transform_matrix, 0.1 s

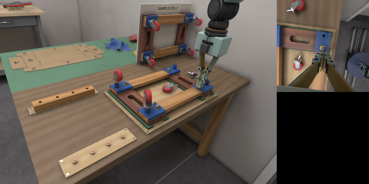R 733 -306 893, 0 0 -100, -100 1 0, 0. Base. Camera 357 417 1297, 64 -55 -54, -62 -79 7
matrix: -0.012 -1.000 -0.005 0.733 -1.000 0.013 -0.004 -0.306 0.004 0.005 -1.000 0.893; gripper: 0.000
base: 0.000 0.000 0.000

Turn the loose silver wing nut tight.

matrix: -0.010 -1.000 0.000 0.757 -1.000 0.010 0.002 -0.311 -0.002 0.000 -1.000 0.893
base: 0.000 0.000 0.001
